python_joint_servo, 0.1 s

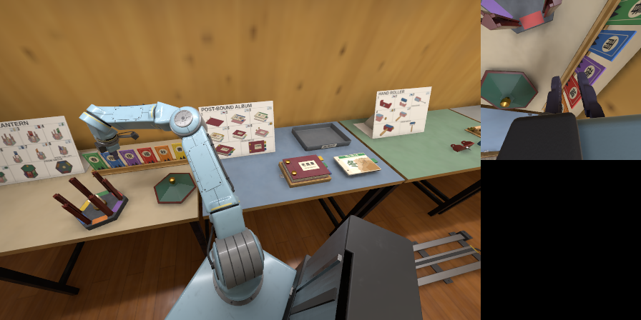R joints -141 -62 -105 73 -86 84 -80, 714 -58 197, 26 7 -96, 96 -9 25, 24. Torso joints 529. Camera -18 114 680, 37 -62 -69, -86 -52 0
arm.servo_j([-2.460, -1.074, -1.828, 1.267, -1.508, 1.470, -1.402])
arm.gripper.move(0.024)
torso.move(0.529)

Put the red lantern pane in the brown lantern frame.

arm.servo_j([-2.377, -1.145, -1.770, 1.209, -1.483, 1.449, -1.218])
